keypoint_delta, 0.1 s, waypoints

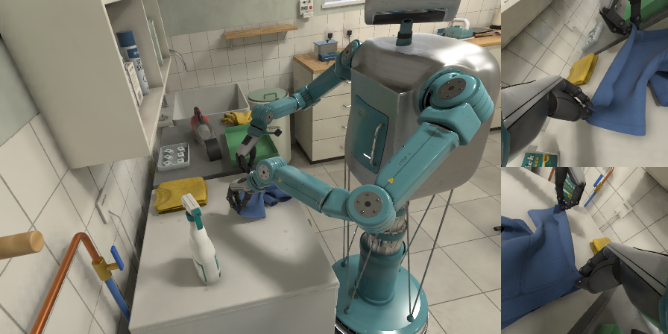R -78 646 1004, -4 100 -3, -77 -5 -64, 0, tips 15 39 125, 21 51 126, 6 49 124. L -97 638 771, -16 99 0, 83 14 -54, 0, tips 14 -47 124, 24 -57 124, 3 -56 125. Base. Camera 1555, -6 53 84, 99 10 0

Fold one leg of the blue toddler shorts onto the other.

R437507487502501503502501503t504533483i497477488m499491495 L453515489471495495464489499t505470484i496518491m501510495 B500500500
